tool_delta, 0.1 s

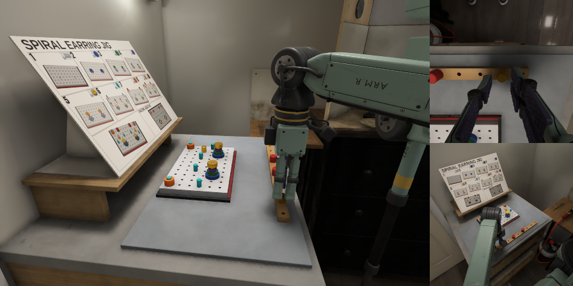R 144 281 435, 0 100 0, -14 0 -99, 30. Base. Camera 345, 0 38 92, 100 1 0

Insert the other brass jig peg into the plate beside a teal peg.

R501499518500500500500 B500500500
